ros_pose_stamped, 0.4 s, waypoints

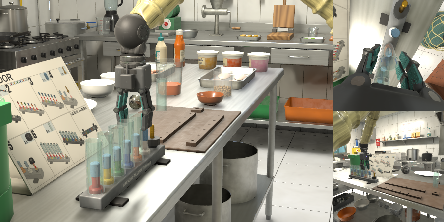R 793 -59 1018, -1 0 -100, -92 39 1, 52. Base. Camera 803 1325 1388, -6 -97 -24, -100 7 -1
pose: {position: {x: 0.7925, y: -0.0587, z: 1.0178}, orientation: {x: 0.551, y: -0.835, z: -0.004, w: 0.002}}
gripper: {position: 0.0520}
base: {forward: 0.0000, left: 0.0000, turn_left: 0.000}

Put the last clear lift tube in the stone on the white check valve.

pose: {position: {x: 0.7918, y: -0.0581, z: 1.0268}, orientation: {x: 0.551, y: -0.835, z: -0.003, w: 0.002}}
base: {forward: 0.0001, left: 0.0001, turn_left: 0.000}
